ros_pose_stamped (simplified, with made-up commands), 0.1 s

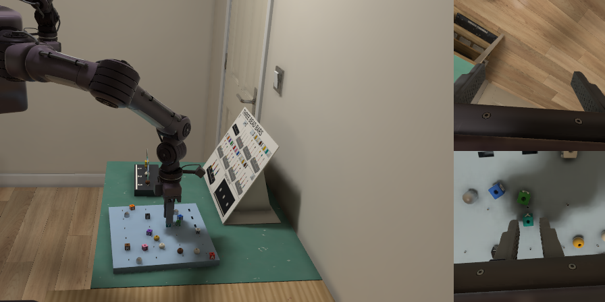R 423 -399 52, 0 0 -100, -36 -93 0, 25. L 350 373 320, 0 0 -100, 0 100 0, 110. Base. Camera -267 -1477 764, 59 72 -36, 79 -61 8
right_pose: {position: {x: 0.4233, y: -0.3992, z: 0.0525}, orientation: {x: -0.983, y: 0.185, z: 0.001, w: 0.000}}
right_gripper: {position: 0.0252}
left_pose: {position: {x: 0.3504, y: 0.3730, z: 0.3200}, orientation: {x: 0.000, y: -1.000, z: 0.000, w: 0.001}}
left_gripper: {position: 0.1100}
base: {forward: 0.0000, left: 0.0000, turn_left: 0.000}

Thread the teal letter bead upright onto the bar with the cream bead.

right_pose: {position: {x: 0.4229, y: -0.3987, z: 0.0478}, orientation: {x: -0.982, y: 0.189, z: 0.002, w: 0.000}}
left_pose: {position: {x: 0.3504, y: 0.3727, z: 0.3200}, orientation: {x: 0.000, y: -1.000, z: 0.001, w: 0.001}}
base: {forward: -0.0001, left: -0.0002, turn_left: 0.000}
